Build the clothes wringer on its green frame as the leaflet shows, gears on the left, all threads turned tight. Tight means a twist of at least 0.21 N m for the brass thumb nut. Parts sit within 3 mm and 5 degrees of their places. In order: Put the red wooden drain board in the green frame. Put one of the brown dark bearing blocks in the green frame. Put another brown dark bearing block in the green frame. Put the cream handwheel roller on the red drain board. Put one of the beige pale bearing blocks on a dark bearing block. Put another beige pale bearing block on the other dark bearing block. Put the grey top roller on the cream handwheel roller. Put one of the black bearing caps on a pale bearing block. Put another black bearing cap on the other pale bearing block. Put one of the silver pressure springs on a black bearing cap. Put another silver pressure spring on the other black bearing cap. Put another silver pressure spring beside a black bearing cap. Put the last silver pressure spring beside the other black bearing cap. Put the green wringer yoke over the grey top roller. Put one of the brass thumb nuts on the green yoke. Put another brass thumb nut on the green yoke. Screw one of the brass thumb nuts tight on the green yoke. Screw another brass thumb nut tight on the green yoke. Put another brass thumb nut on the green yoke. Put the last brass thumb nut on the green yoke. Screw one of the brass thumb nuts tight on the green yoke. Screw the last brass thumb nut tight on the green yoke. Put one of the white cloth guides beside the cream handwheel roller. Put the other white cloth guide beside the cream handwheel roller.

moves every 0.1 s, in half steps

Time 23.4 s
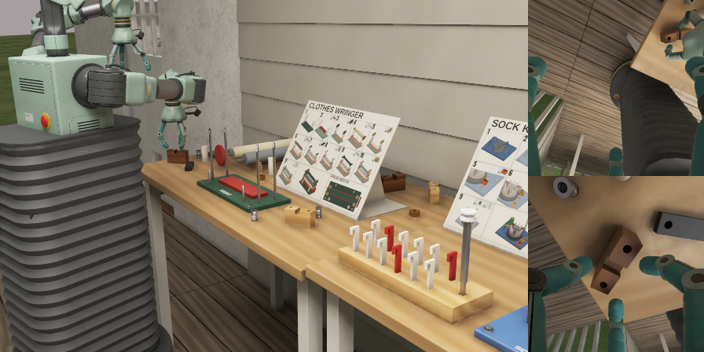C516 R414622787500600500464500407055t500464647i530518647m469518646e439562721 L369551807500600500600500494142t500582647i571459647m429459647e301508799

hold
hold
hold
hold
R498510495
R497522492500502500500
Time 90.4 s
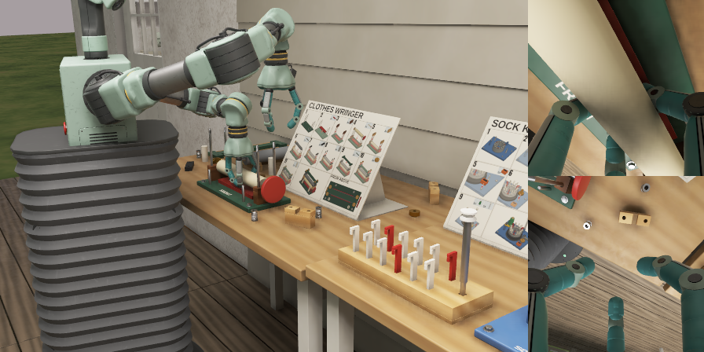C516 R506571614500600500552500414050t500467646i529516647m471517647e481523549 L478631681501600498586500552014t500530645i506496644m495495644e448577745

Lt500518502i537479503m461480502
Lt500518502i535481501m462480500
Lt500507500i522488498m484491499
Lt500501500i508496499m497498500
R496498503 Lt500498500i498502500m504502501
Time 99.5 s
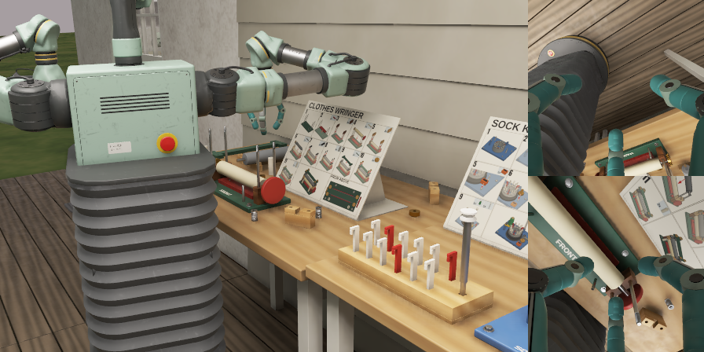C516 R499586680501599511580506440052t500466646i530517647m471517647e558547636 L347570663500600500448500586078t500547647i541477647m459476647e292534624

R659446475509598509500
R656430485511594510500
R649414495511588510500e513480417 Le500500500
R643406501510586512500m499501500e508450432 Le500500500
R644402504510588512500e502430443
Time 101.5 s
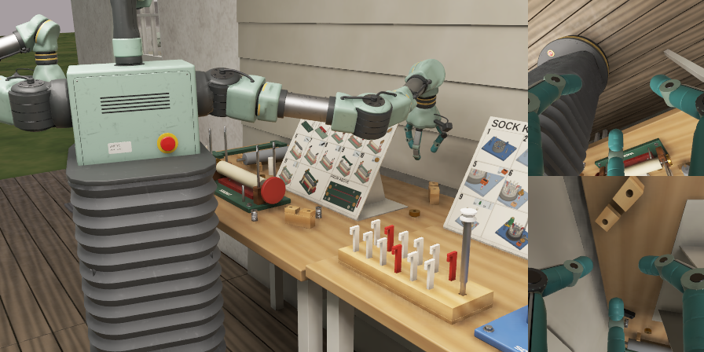C516 R614606658507595532400505506054t500465647i530517647m470518647e561565591 L347570663500600500448500586078t500547647i541477647m459476647e292534624

R547594466504532509500e490552515
R536572473504524506500
R520544483
hold
R502502496501502498500
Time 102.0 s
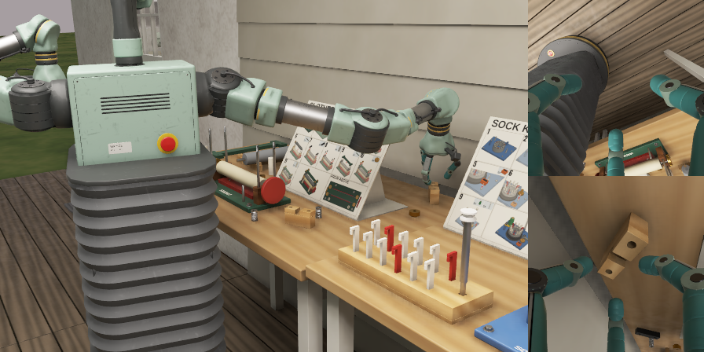C516 R621620654507594533402499522054t500465647i530517647m469518647e560573594 L347570663500600500448500586078t500547647i541477647m459476647e292534624

hold
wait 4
R498496499
hold
hold
R493508501
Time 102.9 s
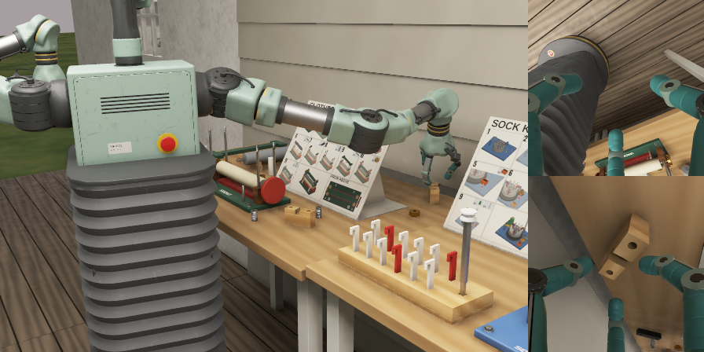C516 R621621654508594533403500523054t500465647i530517647m469518647e559573594 L347570663500600500448500586078t500547647i541477647m459476647e292534624

R487520503
R487536503
R492542503
R497542501
R498536499
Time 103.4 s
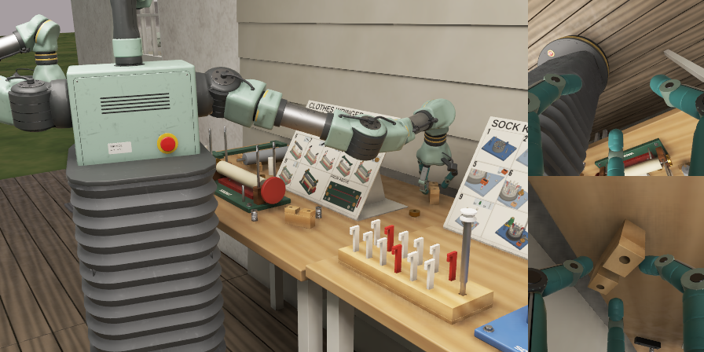C516 R619629655508594533403500523054t500465647i530517647m469518647e558577594 L347570663500600500448500586078t500547647i541477647m459476647e292534624

R499528497
R499520497
hold
hold
R499498497
Rt500504500i496498500m504498500
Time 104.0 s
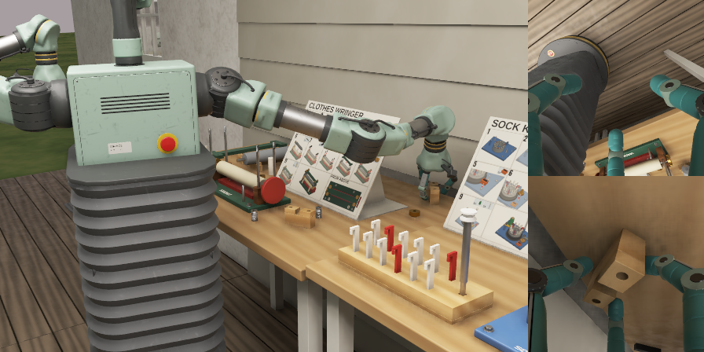C516 R620632655508594533403500523054t500465647i530517647m469518647e558579594 L347570663500600500448500586078t500547647i541477647m459476647e292534624

Rt500512500i489494500m511494500
hold
Rt500509497i489494496m512493496
Rt500519491i476486486m524486486
Rt500528484i468480476m532480476
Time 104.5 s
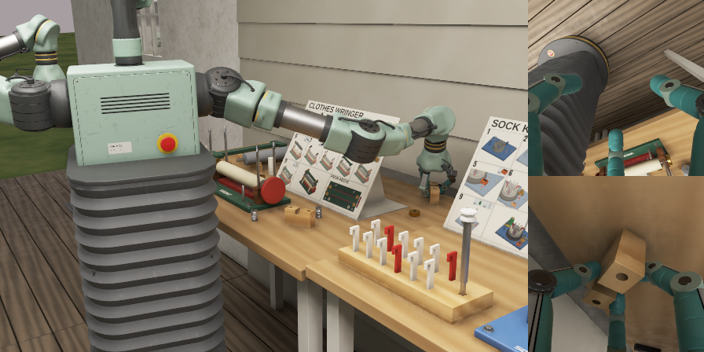C516 R620633655508594533403500523027t500475646i516512644m484512644e558579594 L347570663500600500448500586078t500547647i541477647m459476647e292534624

Rt500528485i476482482m524482482
Rt500530484i489482490m510483491
Rt500526488i487485490m513485490
Rt500524489i488486491m511486491
Rt500522490i490487492m510487492
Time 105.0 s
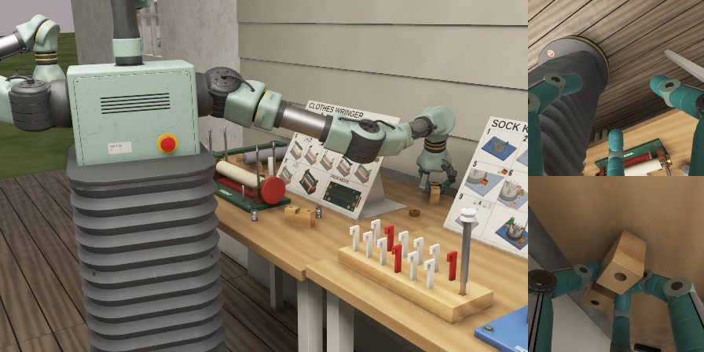C516 R620633655508594533403500523017t500475646i506511640m495511640e558579594 L347570663500600500448500586078t500547647i541477647m459476647e292534624

Rt500520492i493488494m507488494
Rt500518492i495489495m505489495
R496486498t500516494i497491497m503491497
R496466498t500515494i499492498m501492498e504490500
R490438506500498500500t500514495i500493499m500493499e506478496
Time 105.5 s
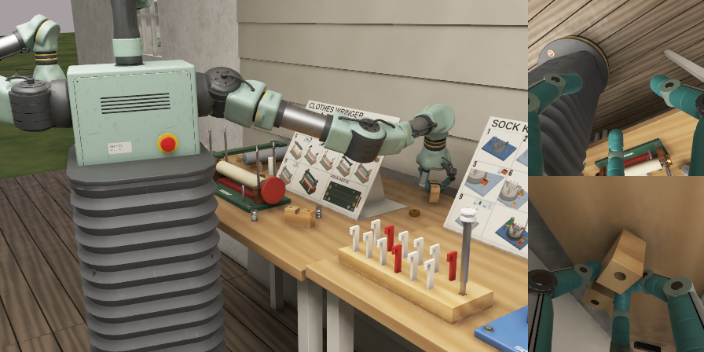C516 R619630655508594533403500523018t500474646i506511641m494511641e558579594 L347570663500600500448500586078t500547647i541477647m459476647e292534624

R477408522501494498500t500513495i501493499m499493499e511466497
R460384538499490497500t500512496i502494500m498494500e514452498
R447366551499488497500t500511496i503495500m497495500e516442504
R439360558499488497500t500510496m496495500e517436511
R433358560500488496500t500509497i504496501m495496501e517438520
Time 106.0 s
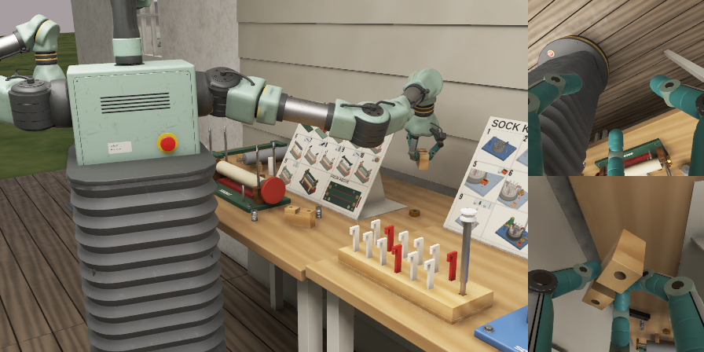C516 R611606664508594533401502516020t500474647i508511642m492511642e560569593 L347570663500600500448500586078t500547647i541477647m459476647e292534624

R425362563500488496500i504496501
R421364563500486496500i503495500m498495500
R414370564497486496500i501495499m500495499
R406376564497484496500i501495500m499495500
R397386564498484495500
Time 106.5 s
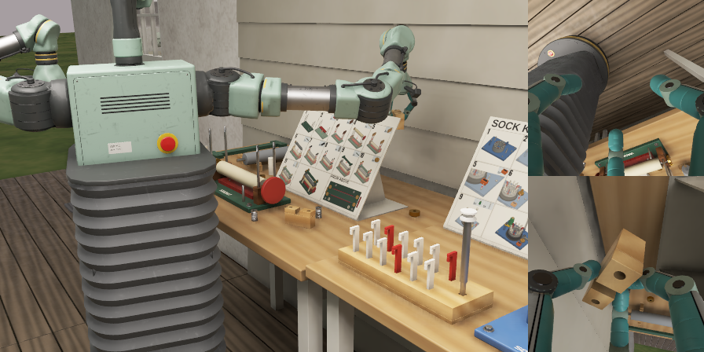C516 R594578678508594533400506506021t500474647i509511643m490511642e563556600 L347570663500600500448500586078t500547647i541477647m459476647e292534624

R388394566500484496500
R377408565500482496500
R369422563498480495500i503496500m497496500
R359438560499478493500t500508497
R352450557497476492500i504496500m496496500e491484583
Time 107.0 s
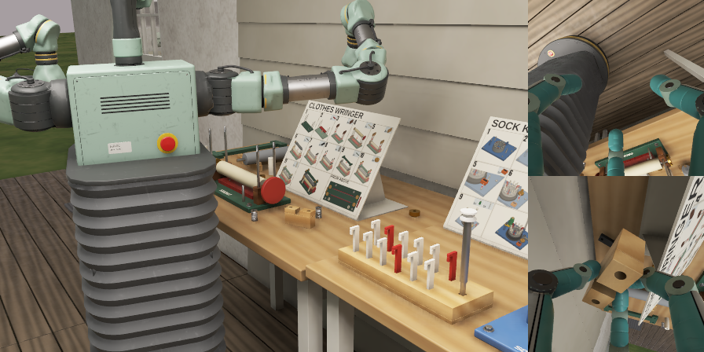C516 R567562692508594533401511493022t500474647i510511643m490511643e563546612 L347570663500600500448500586078t500547647i541477647m459476647e292534624

R345464553498472490500i503496500m497496500e487490592
R342474550498468490500t500509496i500495499m500495499
R342486550499466488500t500511496i497494498m503494498
R342496550497466489500t500512495i495493497m505493497
R348504551497468489500t500513495i494493496m506493496
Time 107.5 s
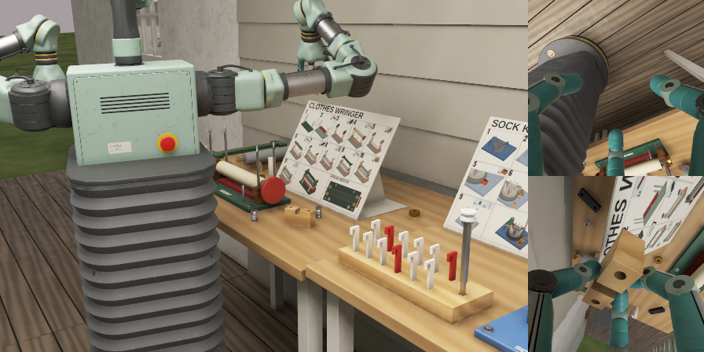C516 R535558703508594533406518470021t500474647i510511643m490511643e560544632 L347570663500600500448500586078t500547647i541477647m459476647e292534624

R359510552497474492500i495493497m505493497
R382510545499480493500i496494497m504494497e458494591
R410508535500486496500i497494498m503494498e464486567
R442502522501490498500
Rt500511495i498495498m501495498
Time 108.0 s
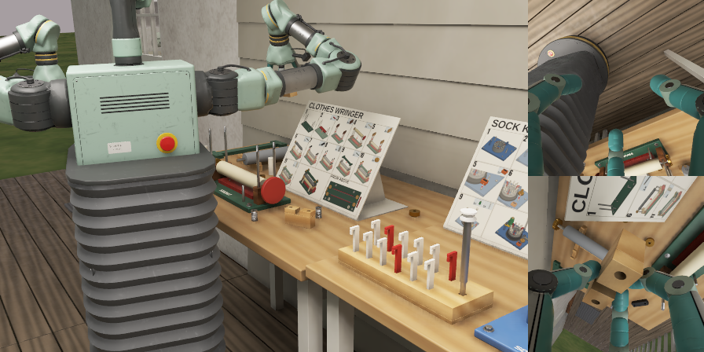C516 R514561712508594533412522459021t500474647i510511643m490511643e552543650 L347570663500600500448500586078t500547647i541477647m459476647e292534624

Rt500511496i499495498
Rt500510496
Rt500511496i498494498m503494498
Rt500513495i496493497m504493497
Rt500514494i494492496m506492496
B500501497
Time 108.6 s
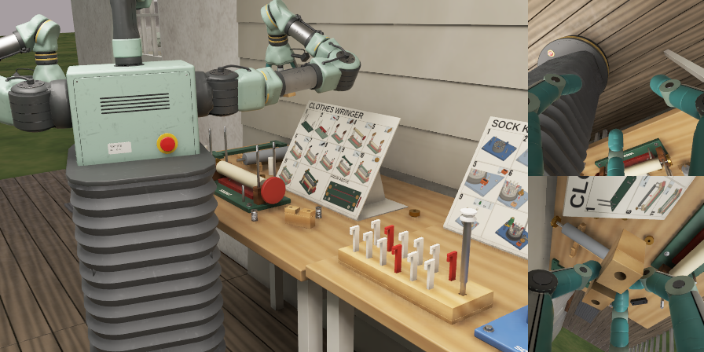C516 R514561712507594533412522458021t500474646i509511642m490511642e552542650 L347570663500600500448500586078t500547647i541477647m459476647e292534624

Rt500514495i495493497m505493497 B501502492
Ri497492497m503492497 B501504485
B502506478
Rt500512495i499493498m502493498 B502507471
Ri500494499m501494499 B503509465
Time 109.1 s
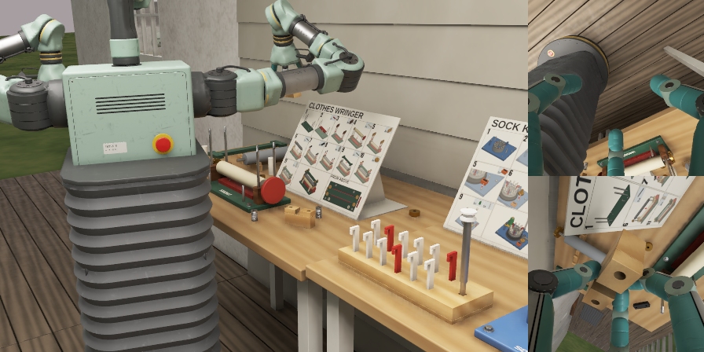C516 R518561708509594533410522462020t500474647i509511642m491511642e553542643 L349570667500600500452500588078t500547647i541477647m459476647e293534632

Rt500511496i501494499m500494499 B503510459
Rt500510496m499494499 B504512453
B504514448
Ri500495499 B505515442
Rm500495499 B505516437
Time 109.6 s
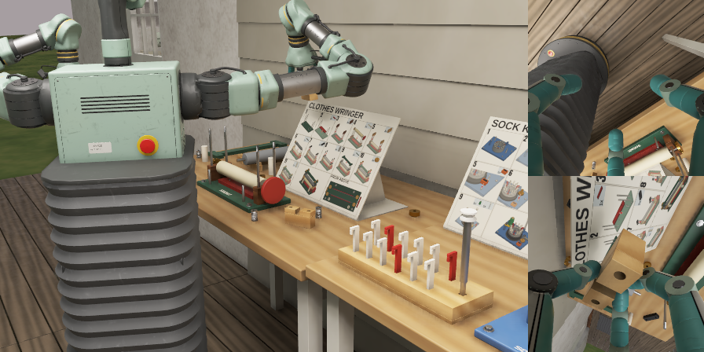C516 R532561689514594531405522479021t500474647i509511642m490511642e555542621 L358570679500600500469500595078t500547647i541477647m459476647e297534653

Ri500494499m500494499 B506517432
R498496499 B506519428
B507520423
B507521420
B508521417
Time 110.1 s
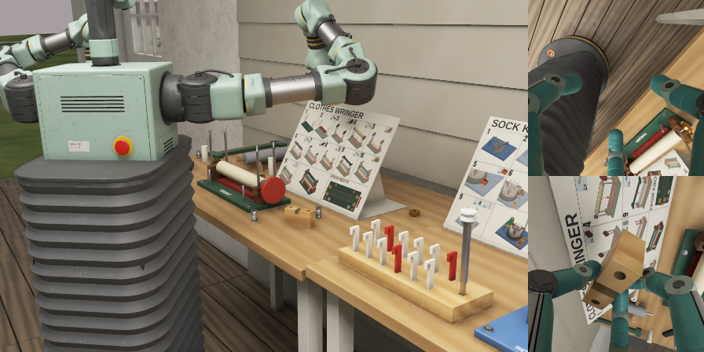C516 R546561660522594527402522503021t500474647i509511642m490511642e551542587 L375570693500600500494500600078t500547647i541477647m459476647e309534683

B508522414
B508523411
B508523409
B509523408
B509524407
